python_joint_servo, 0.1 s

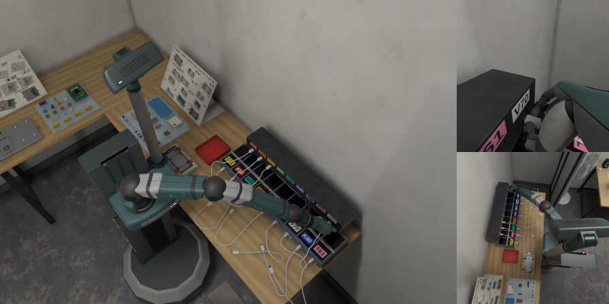R joints -44 75 47 6 53, 638 606 118, -4 63 -78, 100 7 0, 4, tips 19 33 107, 19 59 108, 6 45 62. Torso joints 711. Base. Camera 916 -150 1703, -46 34 -82, 64 77 -3
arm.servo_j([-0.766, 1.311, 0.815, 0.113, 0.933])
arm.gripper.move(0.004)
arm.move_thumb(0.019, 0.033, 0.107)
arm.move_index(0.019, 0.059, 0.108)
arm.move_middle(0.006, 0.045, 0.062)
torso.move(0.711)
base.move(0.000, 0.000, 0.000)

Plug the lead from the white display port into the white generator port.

arm.servo_j([-0.766, 1.313, 0.811, 0.116, 0.933])
arm.gripper.move(0.000)
arm.move_thumb(0.020, 0.039, 0.105)
arm.move_index(0.020, 0.052, 0.105)
